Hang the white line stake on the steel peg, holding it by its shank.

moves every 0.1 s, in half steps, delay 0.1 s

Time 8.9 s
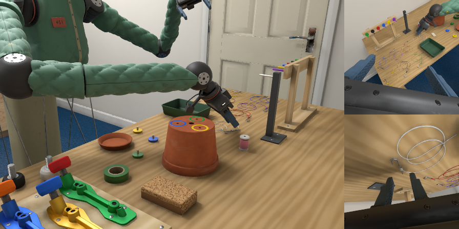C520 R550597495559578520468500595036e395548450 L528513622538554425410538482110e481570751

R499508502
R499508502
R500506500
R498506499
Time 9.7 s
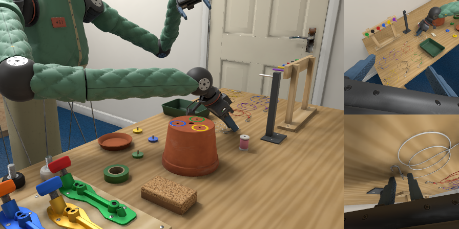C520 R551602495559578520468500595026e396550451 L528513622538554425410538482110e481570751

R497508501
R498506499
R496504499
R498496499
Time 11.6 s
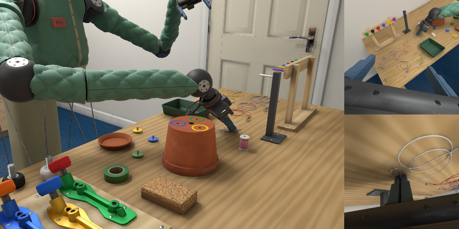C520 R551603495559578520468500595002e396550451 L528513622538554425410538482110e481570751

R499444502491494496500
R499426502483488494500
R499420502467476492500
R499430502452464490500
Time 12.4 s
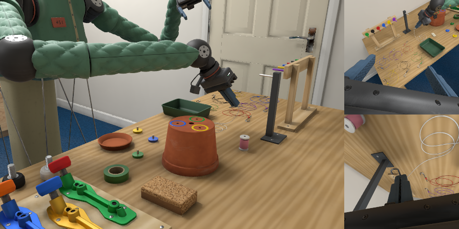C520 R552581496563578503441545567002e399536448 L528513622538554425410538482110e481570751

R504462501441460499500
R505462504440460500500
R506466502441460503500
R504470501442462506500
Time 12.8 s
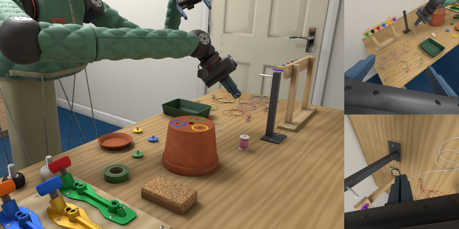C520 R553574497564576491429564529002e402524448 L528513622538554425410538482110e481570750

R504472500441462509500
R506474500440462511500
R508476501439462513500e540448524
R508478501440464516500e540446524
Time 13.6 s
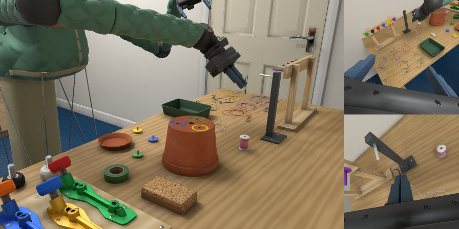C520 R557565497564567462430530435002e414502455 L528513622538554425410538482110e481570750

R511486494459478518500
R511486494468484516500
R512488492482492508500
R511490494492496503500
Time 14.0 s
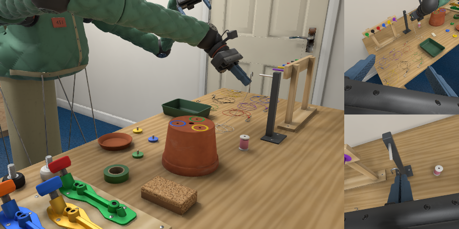C520 R560563496562563453439502421002e419494460 L528513622538554425410538482110e481570750

R507494494
hold
hold
hold
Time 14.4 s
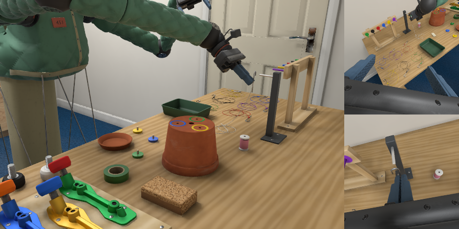C520 R562562495562563453440500420002e421493461 L528513622538554425410538482110e481570750

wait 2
R498498499
R501498496
R504496495
R505496493
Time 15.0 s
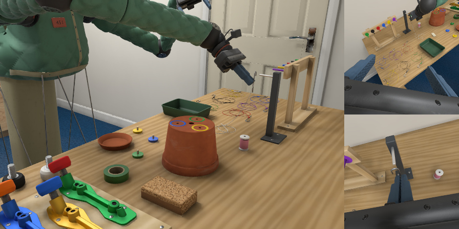C520 R563562494562563453440500420002e421493461 L528513622538554425410538482110e481570750

R505496493
R505496493
R505496493
R505496493
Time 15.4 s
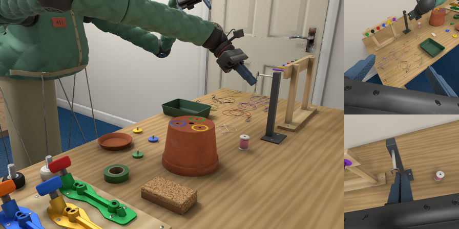C520 R564562493562563453440500420002e421493461 L528513622538554425410538482110e481570750

R505496493
R505496493
R505498493
R505498493
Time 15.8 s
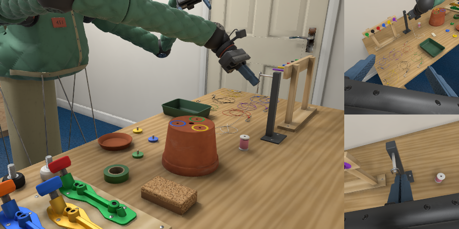C520 R566562492562563453440500420002e422493462 L528513622538554425410538482110e481570750

R507496494
R507496494
R505498493
R504498495
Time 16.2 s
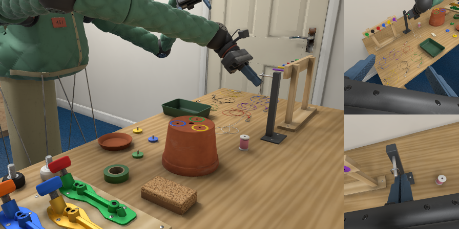C520 R568562491562563453439500420002e423494462 L528513622538554425410538482110e481570750

R504498495
R501500496
R500502496
R499502497
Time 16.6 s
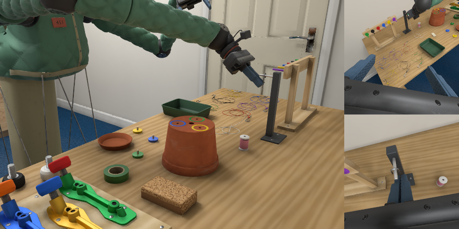C520 R569563490562563453440500420002e423494463 L528513622538554425410538482110e481570750

R496502499
R496502499
R496496499
hold
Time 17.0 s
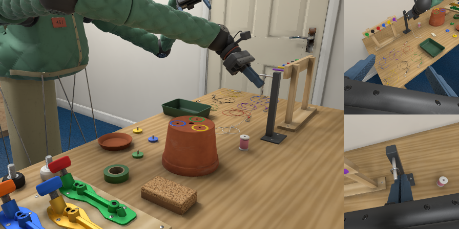C520 R569563490562562453440500420002e423495463 L527513623538554425410538482110e481570750

hold
hold
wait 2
R496496500500500500540
R496498499500500500540
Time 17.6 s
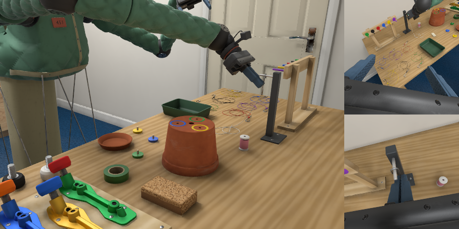C520 R569563490562563453440500420002e423495463 L528513622538554425410538482110e481570750

R498498499500500500540
R498498499500500500519
hold
hold
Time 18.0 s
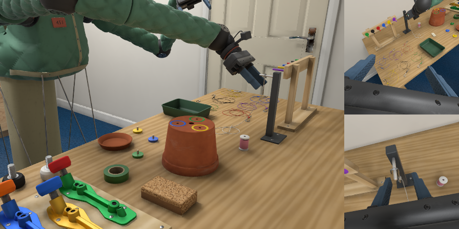C520 R569563490562563453440500420044e424495463 L528513622538554425410538482110e481570750

hold
R490496503
R484494509
R471488519
R459480529
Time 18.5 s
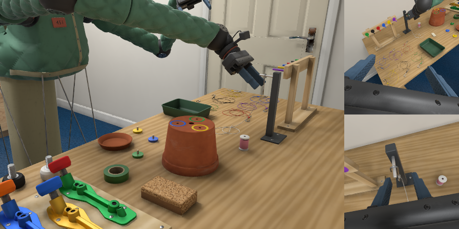C520 R568563490562563453440500420044e423494462 L528513622538554425410538482110e481570750

R446466539
R441450542
R444438540
R450436534
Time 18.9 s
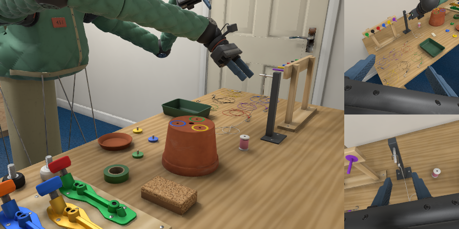C520 R559558497562563453440500420044e418490459 L528513622538554425410538482110e481570750

R463446524
R477464515
R489480506
R495492502
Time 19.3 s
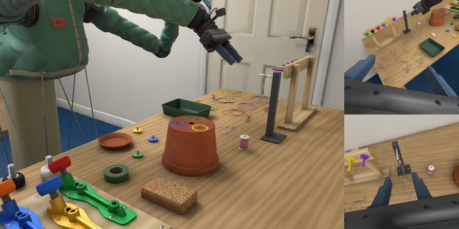C520 R551547503562563453440500420044e415484458 L527513623538554425410538482110e481570750

hold
hold
hold
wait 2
R496496500
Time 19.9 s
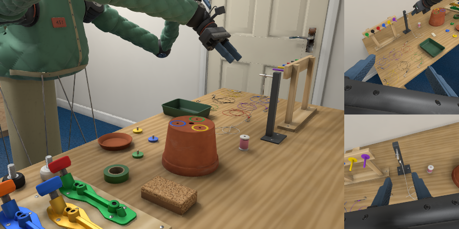C520 R550545504562563453440500420044e415484458 L528513622538554425410538482110e481570750

hold
hold
hold
hold
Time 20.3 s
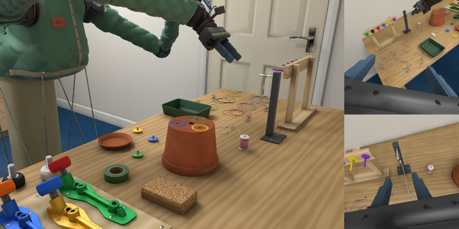C520 R550545504562563453440500420044e415483458 L528513622538554425410538482110e481570750

hold
hold
hold
hold
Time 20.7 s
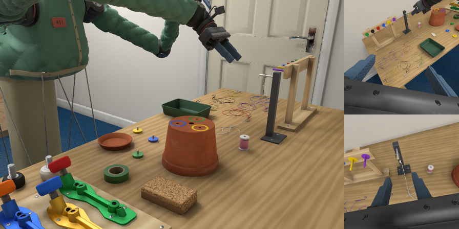C520 R550545504562563453440500420044e415483458 L528513622538554425410538482110e481570750

hold
hold
hold
hold
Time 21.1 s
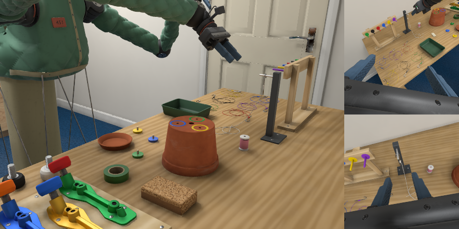C520 R550545504562563453440500420044e415483458 L528513622538554425410538482110e481570750

done
